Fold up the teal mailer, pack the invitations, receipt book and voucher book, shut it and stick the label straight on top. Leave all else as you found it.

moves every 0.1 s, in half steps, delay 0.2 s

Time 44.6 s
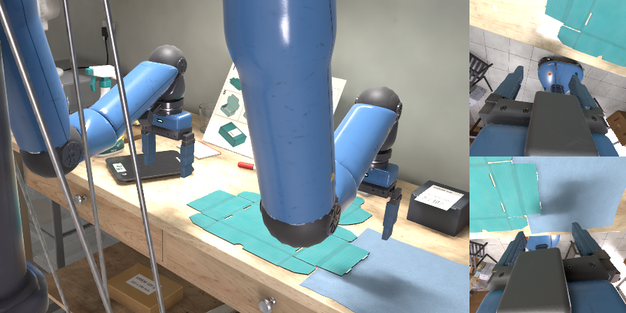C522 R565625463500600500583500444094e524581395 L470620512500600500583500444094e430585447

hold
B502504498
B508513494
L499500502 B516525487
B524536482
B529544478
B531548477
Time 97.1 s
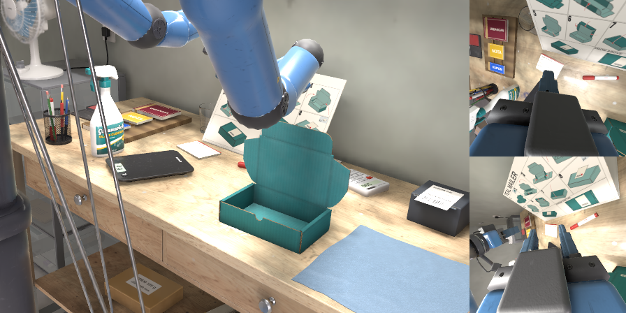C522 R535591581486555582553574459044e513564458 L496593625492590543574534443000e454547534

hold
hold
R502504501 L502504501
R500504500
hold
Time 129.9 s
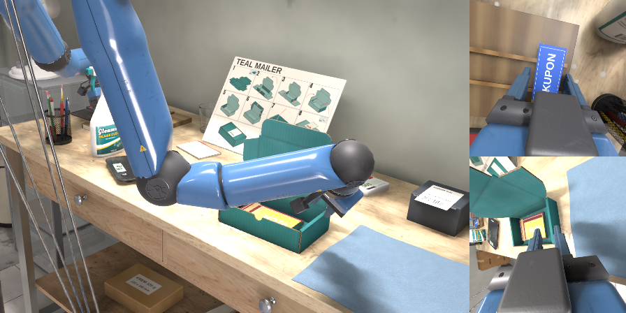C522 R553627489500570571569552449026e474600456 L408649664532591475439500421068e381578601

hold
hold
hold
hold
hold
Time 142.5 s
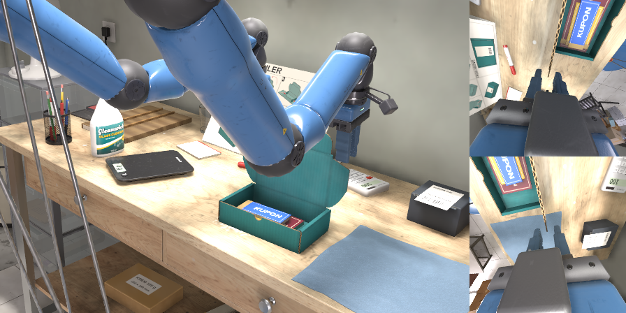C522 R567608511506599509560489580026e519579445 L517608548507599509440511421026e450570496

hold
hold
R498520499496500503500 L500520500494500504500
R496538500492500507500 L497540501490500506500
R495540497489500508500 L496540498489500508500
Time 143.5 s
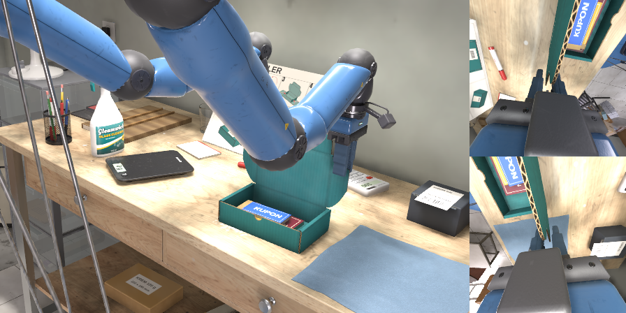C522 R566617511500600501560499580006e520577446 L516617548500600501440501420006e452566499

hold
R500498500498502499500 L500500500500498500500
R499498497500512500500 L499498497500488500500
R495498496500522500500 L496498494500476500500
R490500489504534497500 L493500488504466497500
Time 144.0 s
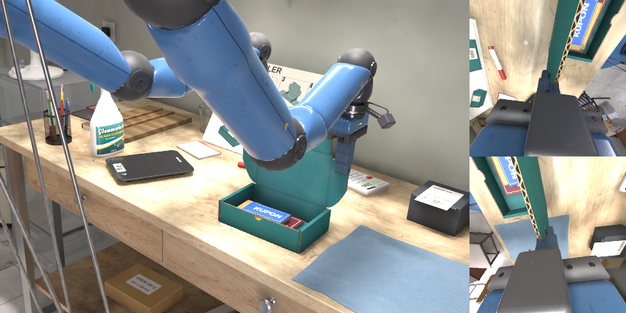C522 R565617510500600501563499578002e520577446 L516617548500600501443501418002e452566499

R485500486509542495500 L490500484507458495500
R483500485509548495500 L489500481508452493500
R483500485511550496500 L490500480506448492500
R483502485512554497500 L491502478506446487500
R478506485517558497500 L492506476508444484500
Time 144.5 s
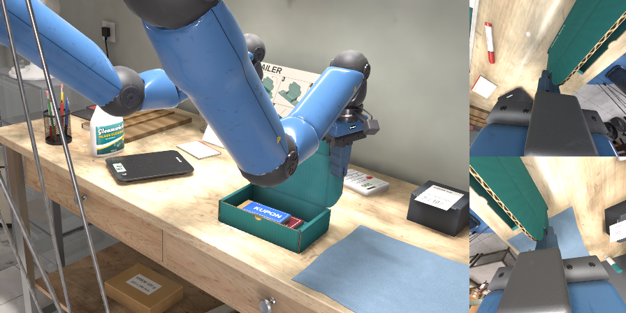C522 R562617507505600507588492547002e516584440 L513617543505600507480508402002e447575493

R477508482521560497500 L491508472510442480500
R476508482524558496500 L491508469511442477500
R475510483528556498500 L491510469510444474500
R474512485529554499500 L491514472511446472500
R474516485531552499500 L495516473510448469500
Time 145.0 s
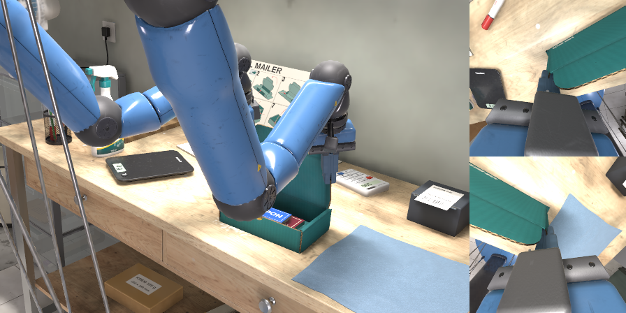C522 R556619503516596523599485492002e506594428 L511619536517596522535515408002e437587482

R475516488533550500500 L497518474509448467500
R477518489537548502500 L497518474508452464500
R478520490539544501500 L494520475510456460500
R479524488541534498500 L493524477514466462500
R482526487539524492500 L492526479519476465500
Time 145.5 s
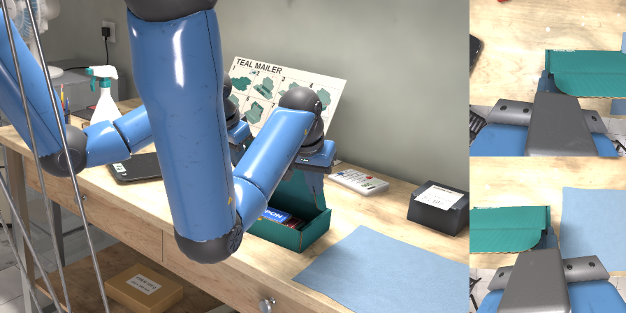C522 R549624499532585543584496445002e492602410 L510624529532585542576504435002e423597469

R485532486541514484500 L491532482527486466500
R488538483541504475500 L489538486535494468500
R492542485541500471500 L488544488542498469500
R494542486541500471500 L487544489542500469500
R494528490525500481500 L493530492527502482500
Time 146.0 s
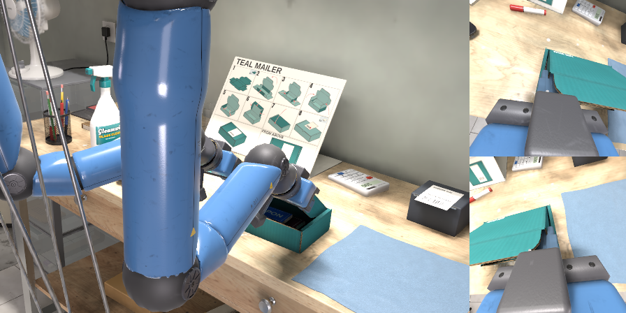C522 R545633496550556567578506437002e479603386 L508633524549556566583494444002e404603458

L496512498510500494500
hold
L501502503
hold
L499500502500500500510
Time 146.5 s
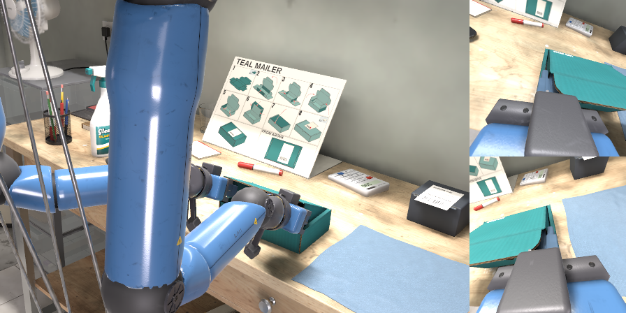C522 R545637495554544572578506438002e477603381 L507637523554544572582494443002e399603456

R500500500 L499500502502502501500
L496498498505502504500
L481488480505502507500
L465476463505504507500
L444472473506504505500
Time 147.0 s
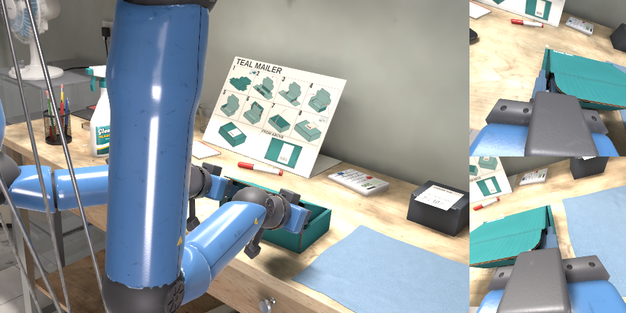C522 R545637495554544572578506438002e477603382 L505636521553544572581498441012e397604455

L434472495505506509540
L453468506499514524540
L480462506496522540540
R500500500502500501500 L496458503495528548540
L501458503495534553540
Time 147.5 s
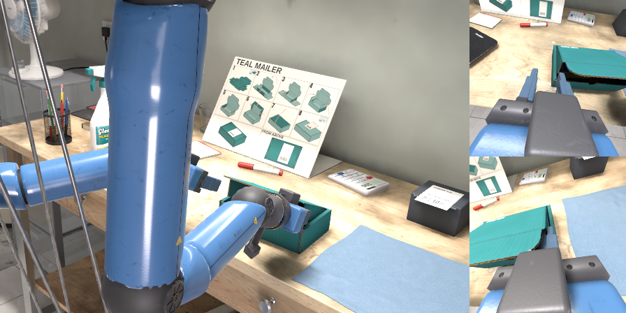C522 R545637495554544572578506438002e477603382 L492627519552553567573514433052e387603452

L506464501495540551534
L512474497496546545500
L518484495494552539500
L522490495494554535500
L527496495496556531500
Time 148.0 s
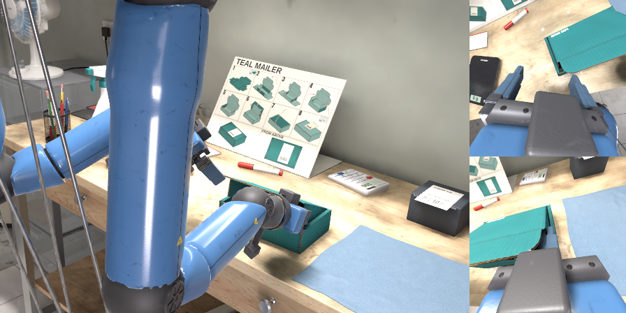C522 R545637495554544572578506438002e477603382 L495619518545577544529534411094e402603458

L528500491495558529500
L529502490493558528500
L532504489493558528500
L540508481491556527500
L551514473489554528500
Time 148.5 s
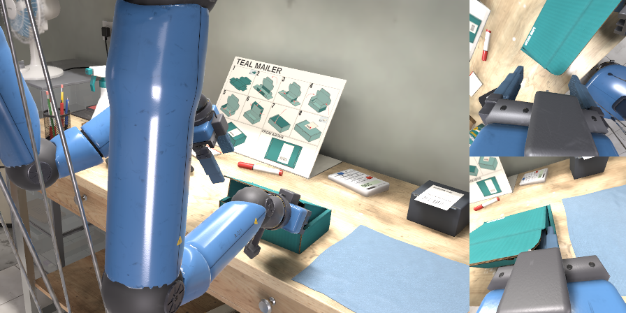C522 R545637495554544572578506438002e477603381 L503619516538591516469529409094e418599469

L564522460486538524500
L574532447482518518500
L562542454489506510500
L535548473
L511538490498498499500
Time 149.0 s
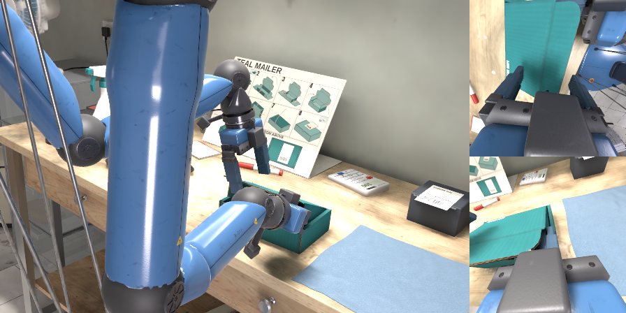C522 R545637495554544572578506438002e477603381 L519626505522598495440509421094e437590475

R500500500 L501516498
hold
hold
R501500498497498496510
R500498496496496494500
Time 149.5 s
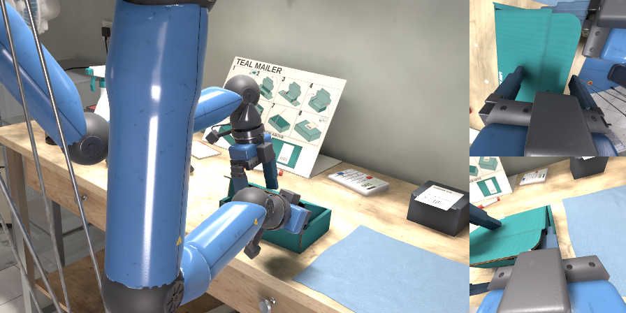C522 R545637495554544572578506438002e477603382 L521631504522597494440509420094e437590474

R486486478496496494500
R475474455496496494500
R490470438496496494500
R518476431493496497488
R542482463482492509500 L498504499
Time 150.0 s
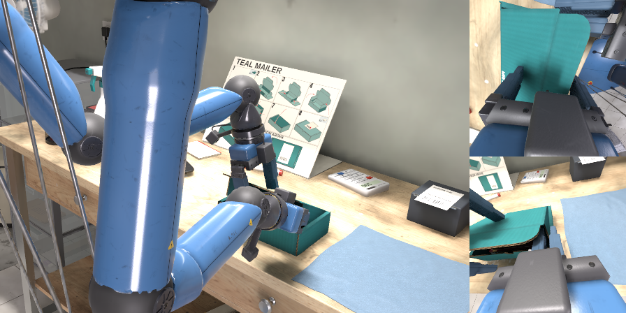C522 R542633486554544572581499441012e472601374 L521631504522597495441509420094e437590474

R553490501471486524500 L500508500
R554492530466478530500 L500512500
R554496550463472535500 L500516500
R548500567465466536500 L499516497
R534506585470460534500 L499514497
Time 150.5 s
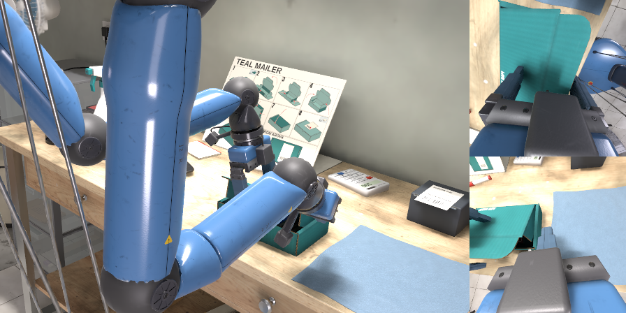C522 R555630487530570565589503454000e482604393 L521633504522597495441509420094e436590474

R524510594475460533500 L497514496
R518508591480462528500 L497514496
R517506584482466524500 L497512496
R513506570485472522500 L499510497
R505508558487476518500 L499510497
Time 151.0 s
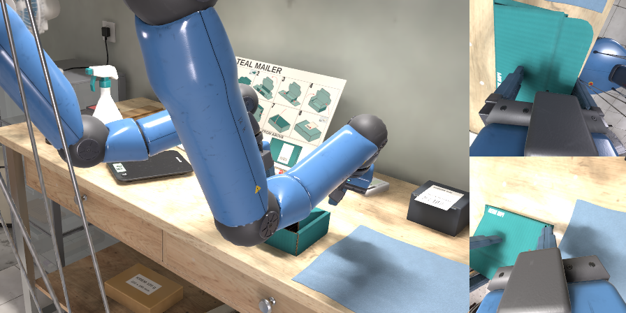C522 R562632510487586550596523486000e514592425 L520636503522597495441510420094e435591473

R504510553489478514500 L499510497
R492514554491482514500 L499512497
R462532557492488512500 L499516497
R433548557495492506500 L499518497
R418556551 L499518497
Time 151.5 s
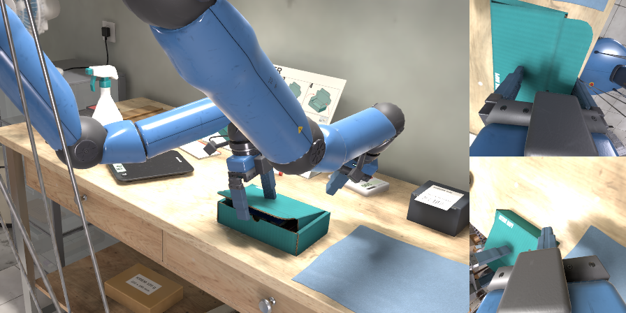C522 R560636526466586537593537501000e528573445 L520638503523597496441510420094e435592473

R428548539 L499516497
R462528519
L498510499
R503502499
hold
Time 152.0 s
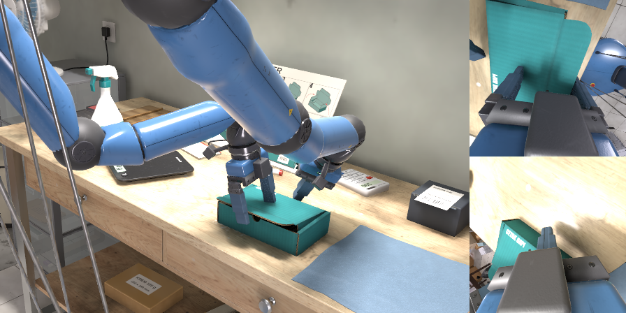C522 R546645535465586536593537502000e523572451 L520639503523597496441511420094e434592472

R497504496 L499510497496502503500
R485510486499504502500 L501512498500504500500
R479514479499506502500 L503512499504506497500
R487508485 L507510503
R495502493 L510508507504502497500
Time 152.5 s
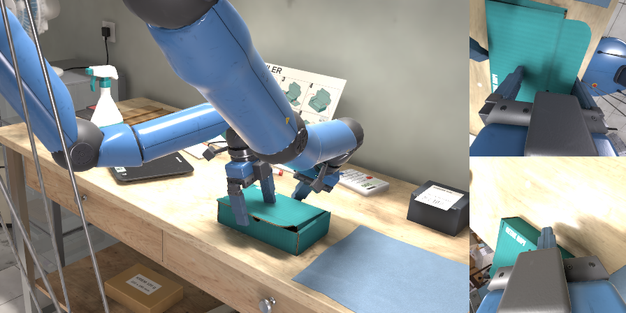C522 R543647532465586536593538500000e520578447 L520640503525597499440515422094e433593471

L509514509515502487500
L511516510526502479500
L510514511529502476500
L512506512524500478500
L515494516516500485500
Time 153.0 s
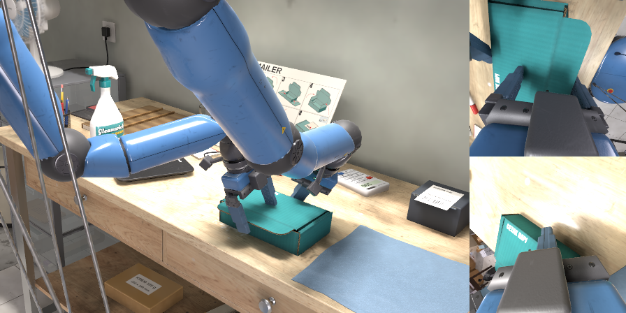C522 R543647532466586537593537500000e519579446 L521644504537592514442535427094e425597466

L518482518505500494500
L521472521494500504500
L525466526484500510470
L528464529481500513500
L528466529488500507500
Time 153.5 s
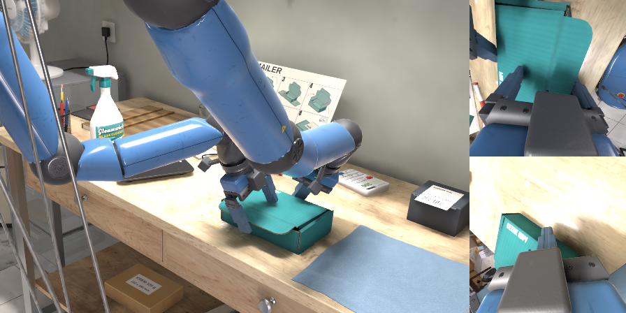C522 R545646533467586538593536499000e519578446 L522641505535593512441531426094e428595468

L524476525505500494500
L519488520517498484500
L511506510516498485500
L506518505508500493500
L504524502498502499500
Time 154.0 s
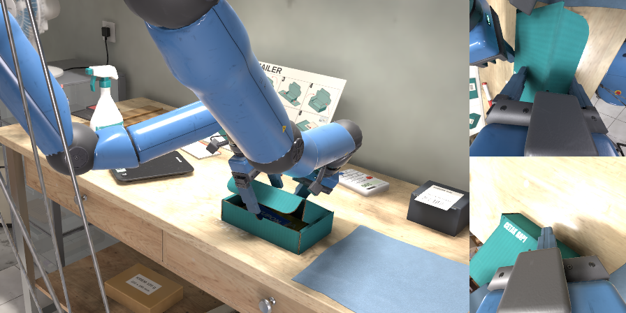C522 R544647532467586538593536499000e519579446 L526634509539590518443539427075e430595469

hold
hold
hold
hold
L501508498496500505523
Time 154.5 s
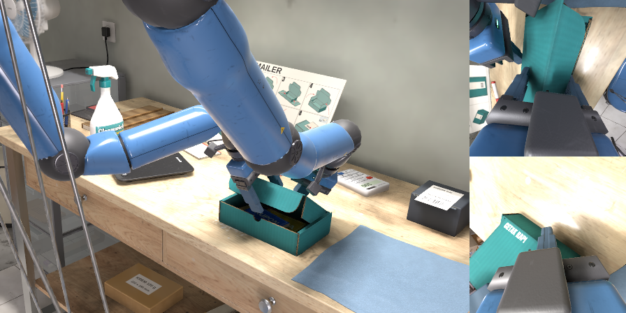C522 R543647531466586537593537500000e519579445 L526634510543588521444544429071e428596468

L501498498499500502500
L495494491490504506500
L488490483480508515500
L486488482475506519500
L488490483474502521500
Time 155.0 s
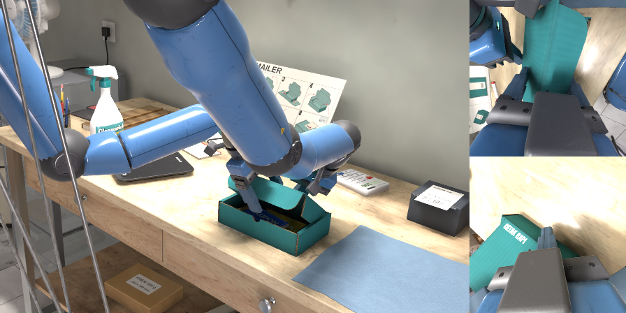C522 R543647531465586537593538500000e519579445 L525633508540590516441538429089e429595469

L491496487477500520500
L493500492477500520500
L493504492477500520500
L496502494478500518500
L497500496485500513500
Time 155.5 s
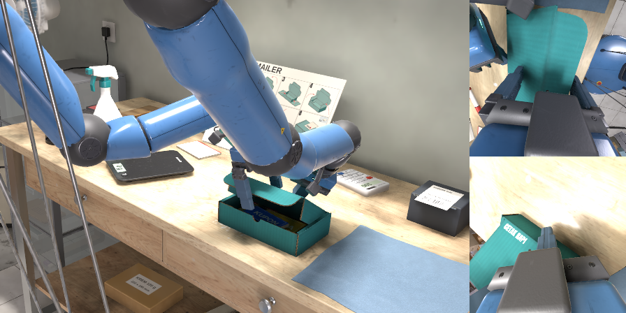C522 R542647531465586536593538500000e519579445 L522632505522597495436511424094e438589475

hold
hold
L498490499482500514500
L497480501470498526470
L505488509481498516500
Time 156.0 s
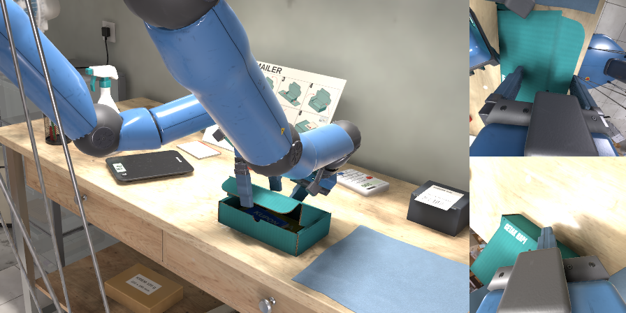C522 R542647531465586537593538500000e519579445 L522631504513598483435495424094e444584479

L509506513501500498500
L507514508520500481500
L504514502536500471500
L505516504541500466500
L508516511538500467500
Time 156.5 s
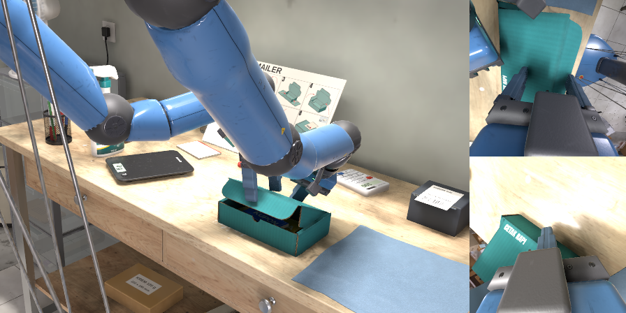C522 R543647531465586536593538500000e519579445 L523632506517598489436503423065e442586478

L514518518526500477500
L516518521515500487500
L514512518
L512506512
hold
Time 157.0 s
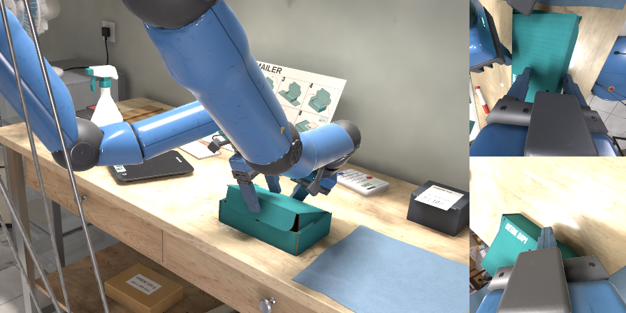C522 R543647531466586537593537500000e519579446 L525636508533594507438527426067e434592472

hold
L509496509496500505500
L511490510486500511500
L514486513483500512500
R494504495 L514486513484502510500
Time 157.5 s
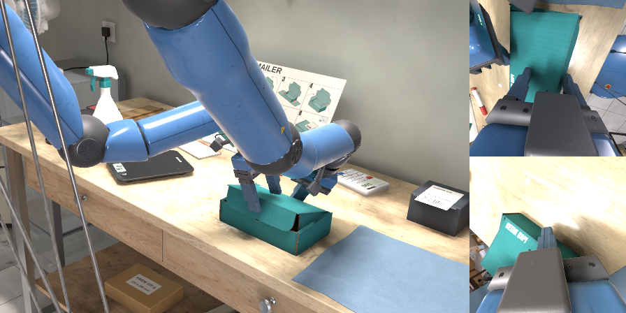C522 R543647532466586537593537500000e519579446 L525635509526596500437518425066e438589475

L509490509491502505500
hold
hold
L503510504507500495500
R497504496 L502520501511500490507
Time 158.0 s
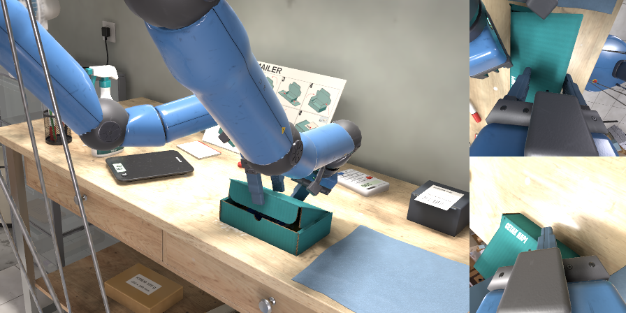C522 R543647531466586537593537499000e519579445 L526634510521598492435507424065e443585479

R514500498500504500500 L501524498
R536494495500508500500 L499522497503500499500
R554484479 L497520496491500509500
R563472466 L495518496481500517500
R564460460 L495514496478500518500
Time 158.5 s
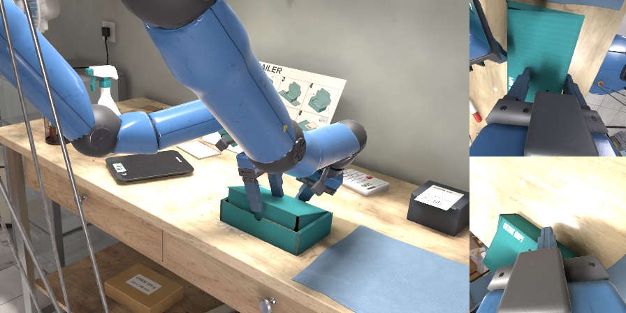C522 R549645529467586538593537496000e522578445 L526638509522597494435510424072e442586478

R556454458 L495510493481500516500
R546450455 L495500493496500503500
R536452457 L489492486511500490500
R519468474 L469488463519500483500
L452490444519500483500
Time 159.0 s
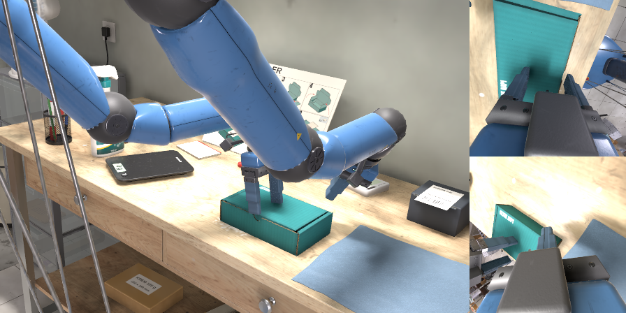C522 R564633518467586538593537496000e527579438 L525639508516598488435501424072e443584479

L458506453515500487500
L480520477
L495524493501500498500
R502502501 L501520498
L500510500
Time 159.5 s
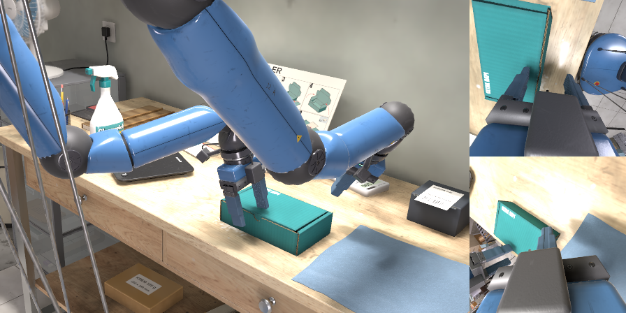C522 R564632517467586538593537496000e527579438 L517641499526597498436516425072e429595469

L498504499
hold
hold
L500502500
hold
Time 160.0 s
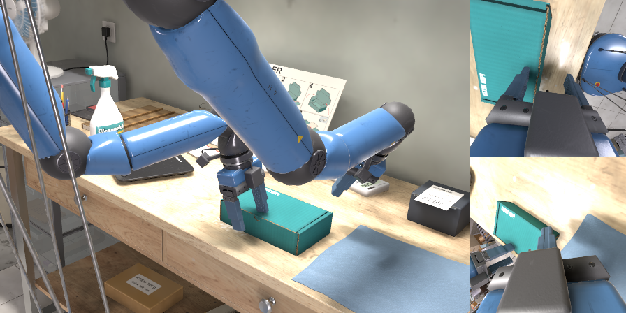C522 R564632517467586538593537496000e527579438 L517642499526597498436516425072e428595469

R514498498504496491540 L500492500
R544496497517490470540 L500470500
R565494494526484455540 L501456512498492499460
R571492490525482448540 L499462535496476500460
R571490490521482446540 L497472556491464500460
R570492494518482444527 L497478563489458499500
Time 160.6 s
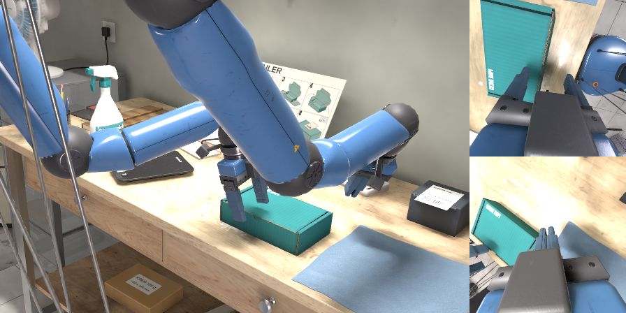C522 R577631515488586549599508510019e525584432 L517635502526596499443515419072e430594470

R569494495514482443500 L498476564489458499460
R568494493512482443500 L497476563491458500460
R569492491508482442500 L497476563492458498468
R567492490504484440500 L497476561490458497500
R566492492502486441500 L497476561490458497500
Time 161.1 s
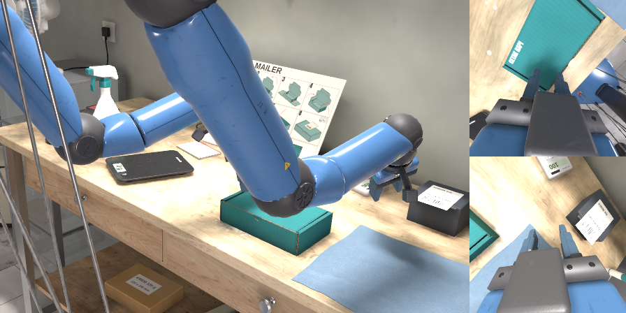C522 R596629513522576560586455525046e522589426 L516629520527596500479506402027e434591479

R565494494499486442500 L497476563492458498500
R565494494495488440500 L497476563490458497500
R566492492492488438500 L497474563490458497500
R552494494493492450500 L496480549492466498500
R526496497497496474500 L498490523
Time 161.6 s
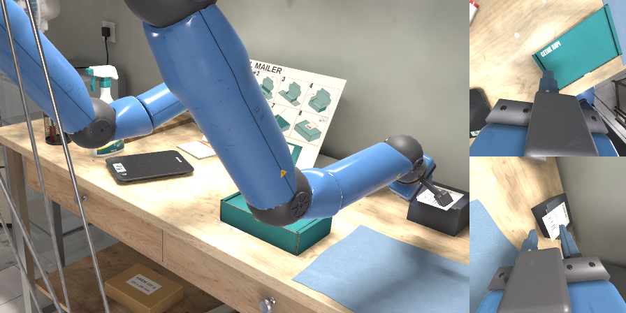C522 R614627511552557564544418537046e521590424 L515622537529596502519496402000e437585488

L500496504500496500500
hold
hold
hold
hold
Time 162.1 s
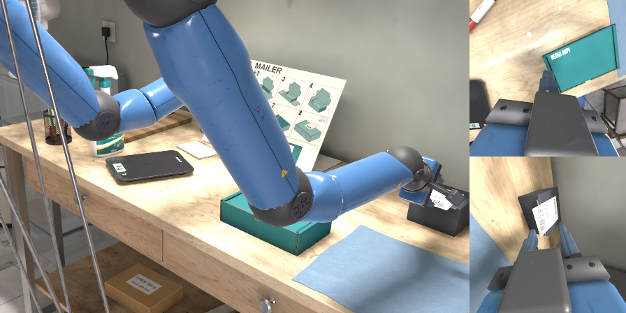C522 R617626511557551564534414538046e521590424 L515621540529596503526495404000e438584489

R499500502
R499498502
hold
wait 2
R508522520504500497500
R518544535508498493500 L500500500
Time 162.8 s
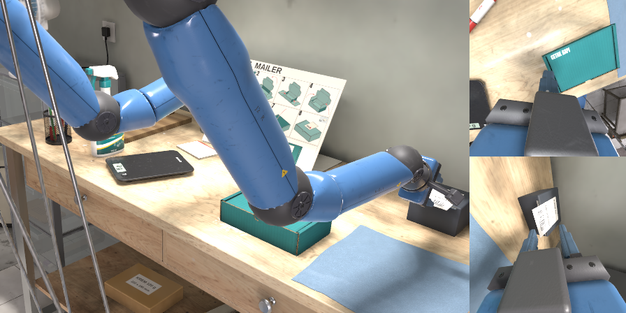C522 R617626511557551564534414538046e521590424 L515621540529596503526495404000e438584489

R521540535
R520522523503500499500
R512508512
hold
hold
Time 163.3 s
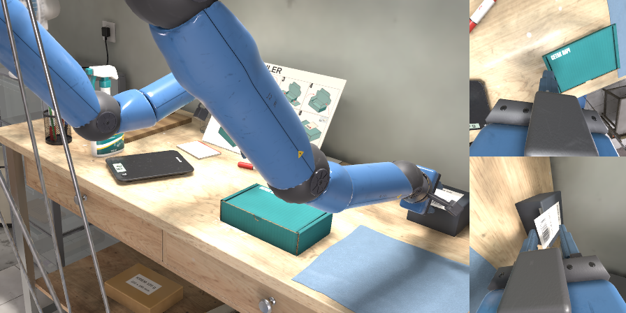C522 R622634518558547566531412535046e529583431 L515621540529596503526495404000e438584489

R499498497500500500460
R498500499500500500460
R500500500500500500460
R500500500500500500460
R500498500500500500472
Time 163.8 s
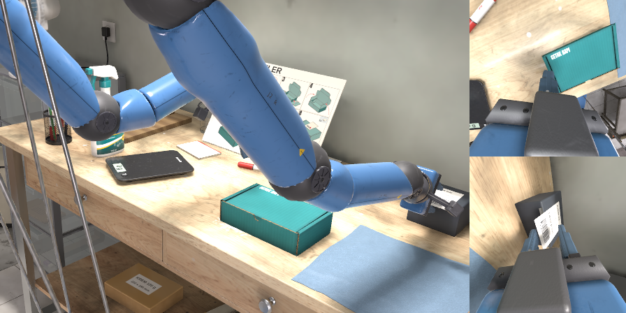C522 R622634518558547566531412535028e528583431 L515621540529596503526495404000e438584489

hold
hold
hold
R499502497
hold
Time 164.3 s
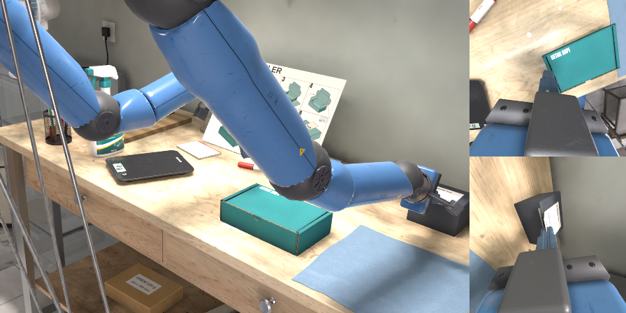C522 R622634518558547567531412535000e529582431 L515621540529596503526495404000e438584489

hold
R500486500
R500466500
R500434500
R492416498
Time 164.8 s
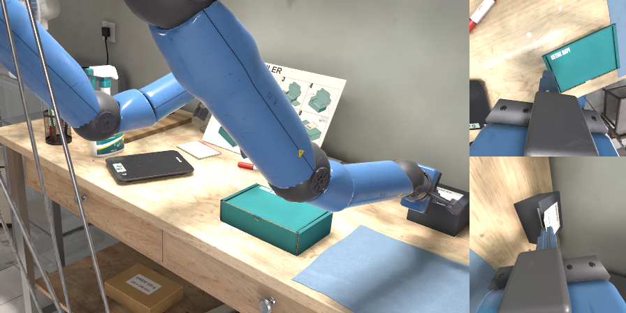C522 R622630518558547566531412535000e528584430 L515621540529596503526495404000e438584489

R456432494497498501500
R416460491496494505500
R395480487496492505500
R393490487496494503500
R392498486496496503500
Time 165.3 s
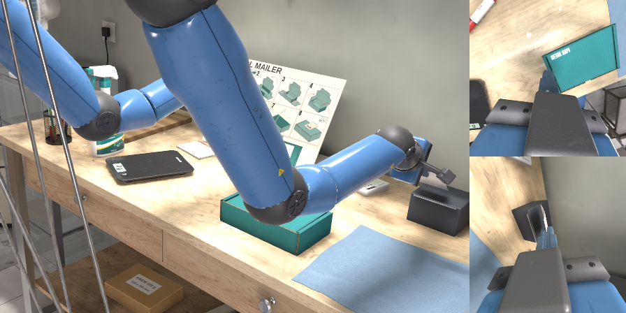C522 R607616516555550567532413539000e516593423 L515621540529596503526495404000e438584489

R392500484496496503500
R394502485496496503500
R394504485497498501500
R393508487498498499500
R393508487498498499500
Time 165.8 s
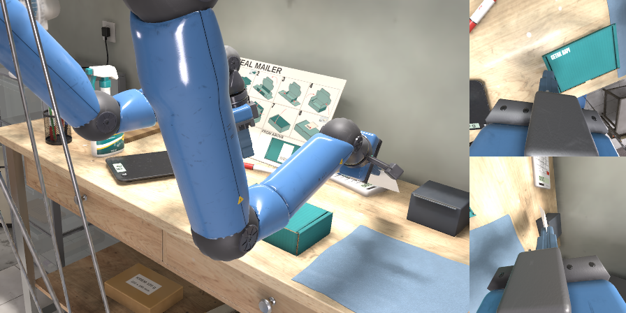C522 R578615511552553566533415542000e498601412 L515621540529596503526495404000e438584489

R393510487
R395512487501502498500
R397514488504504497500
R397516488506504496500
R397516488509504495500
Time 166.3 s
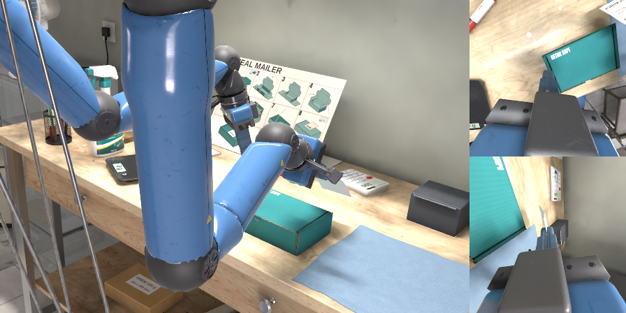C522 R549618508554552566532415542000e485604398 L515621540529596503526495404000e438584489

R405516490511504496500
R443510495
R482504500
hold
hold
